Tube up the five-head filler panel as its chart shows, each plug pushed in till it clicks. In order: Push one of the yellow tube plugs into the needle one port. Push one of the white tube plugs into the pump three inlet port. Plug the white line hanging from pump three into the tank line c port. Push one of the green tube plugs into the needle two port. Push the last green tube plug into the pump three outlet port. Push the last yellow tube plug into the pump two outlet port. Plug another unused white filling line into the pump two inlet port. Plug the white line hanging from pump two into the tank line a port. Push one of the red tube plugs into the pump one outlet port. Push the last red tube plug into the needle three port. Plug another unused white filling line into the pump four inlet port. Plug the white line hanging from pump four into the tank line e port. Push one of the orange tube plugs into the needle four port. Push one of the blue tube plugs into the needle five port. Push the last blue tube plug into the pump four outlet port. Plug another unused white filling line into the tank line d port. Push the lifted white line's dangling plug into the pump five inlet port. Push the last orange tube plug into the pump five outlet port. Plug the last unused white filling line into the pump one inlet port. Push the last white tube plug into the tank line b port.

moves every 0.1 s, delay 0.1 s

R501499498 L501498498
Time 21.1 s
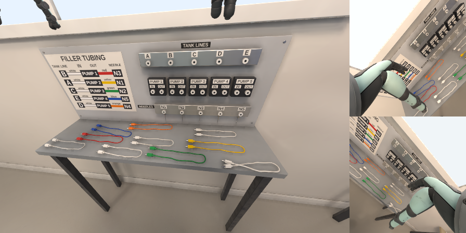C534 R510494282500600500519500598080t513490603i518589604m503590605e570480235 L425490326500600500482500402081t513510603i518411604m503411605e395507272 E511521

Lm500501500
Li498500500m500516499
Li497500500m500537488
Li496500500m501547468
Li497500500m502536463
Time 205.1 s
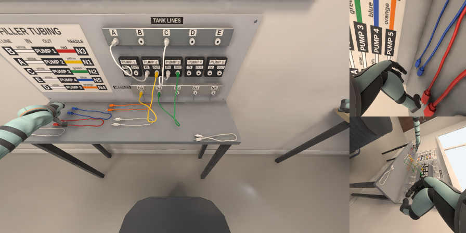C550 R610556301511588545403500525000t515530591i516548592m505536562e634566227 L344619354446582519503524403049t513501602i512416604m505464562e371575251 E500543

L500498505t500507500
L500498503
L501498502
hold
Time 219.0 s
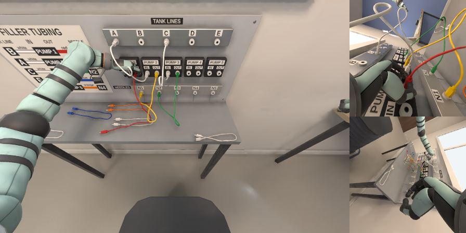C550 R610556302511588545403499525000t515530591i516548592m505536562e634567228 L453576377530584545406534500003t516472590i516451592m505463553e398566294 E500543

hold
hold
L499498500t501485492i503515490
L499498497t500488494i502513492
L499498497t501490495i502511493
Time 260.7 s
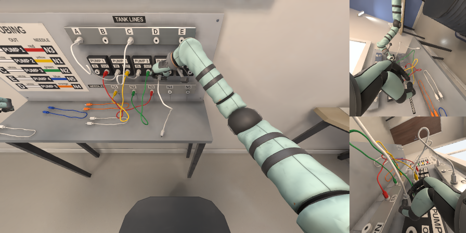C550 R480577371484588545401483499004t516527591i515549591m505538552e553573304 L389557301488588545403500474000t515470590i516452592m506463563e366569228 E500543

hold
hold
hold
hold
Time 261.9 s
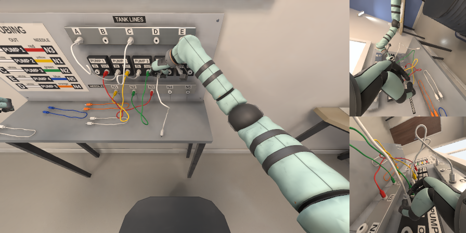C550 R479575373484588545401483499004t516527591i515549591m505538552e553568305 L389557301488588545403500474000t515470590i516452592m506463563e366569228 E500543

R502499504501496501500
R502499503501495501500
R502499502t499507497
Rt499509496i501493496
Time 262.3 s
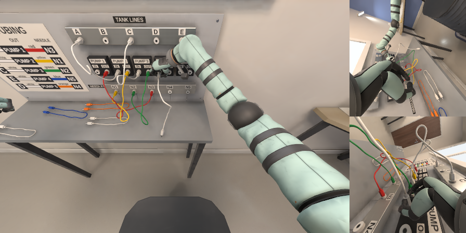C550 R479575375481587546402482493004t517527591i515549591m505538552e552567306 L389557301488588545403500474000t515470590i516452592m506463563e366569229 E500543

Rt499510496i501492496
Rt500511495i502491495
R502499501t500514493i503488493m500500501
R502499503500499500500t501519489i504483489
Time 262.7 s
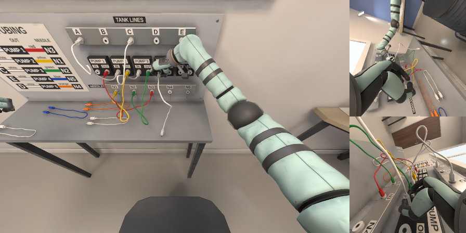C550 R479575375481587546402482493003t517528590i515549591m505538552e552567306 L389557301488588545403500474000t515470590i516452592m506463563e366569229 E500543

R502500505
R502500505t501519489
R503499505500500500500i504482488
R504499505
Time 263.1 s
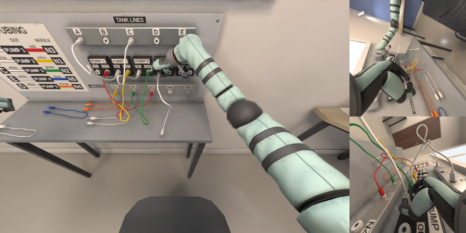C550 R479576377481587545402482492002t518529590i515549591m505538553e550566306 L389557301488588545403500474000t515470590i516452592m506463563e366569229 E500543

R504500505
R503500506
R503500506
R503500506
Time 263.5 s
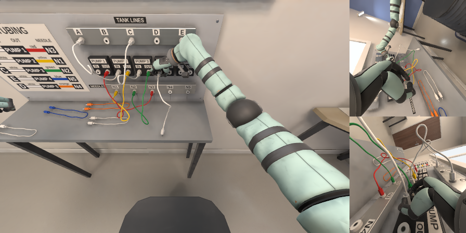C550 R479575378480587545402482491002t519529590i516549591m505538553e550565307 L389557301488588545403500474000t515470590i516452592m506463563e366569230 E500543

R503500506
R503500507
R504499507
hold
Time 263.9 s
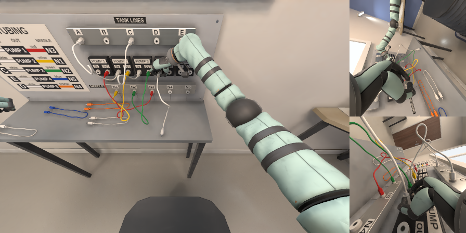C550 R479575378480587546402482491001t520529589i516549591m505538553e549565307 L389557301488588545403500474000t515470590i516452592m506463563e366569230 E500543

R503500506
hold
hold
hold
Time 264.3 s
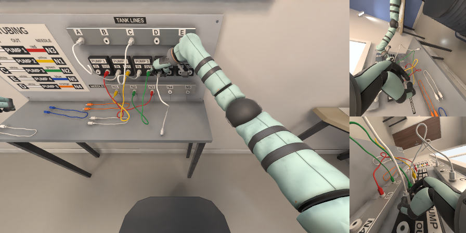C550 R479575378480587546402482491001t520529589i516549591m505538553e549565307 L389557301488588545403500474000t515470590i516452592m506463563e366569230 E500543

hold
R504501503500496500500t498518489i504481487
R505501501501492500500
R505501503501494500500
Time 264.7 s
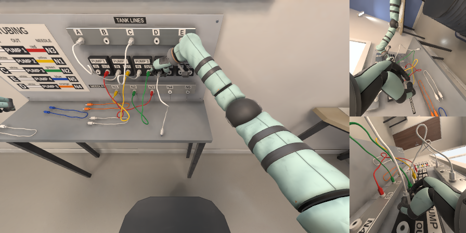C550 R479576378478586545402482487001t520530589i515549591m505538553e549565307 L389557301488588545403500474000t515470590i516452592m506463563e366569230 E500543

R504500506
hold
hold
R504500503
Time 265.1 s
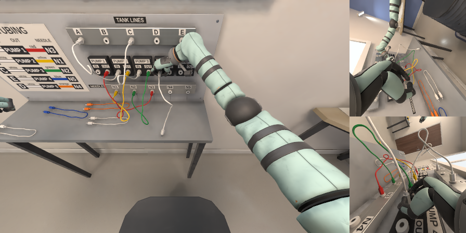C550 R480576378477586545403483483001t520530589i515549591m505538553e549563307 L389557301488588545403500474000t515470590i516452592m506463563e366569230 E500543

hold
R503500501
hold
R502500502
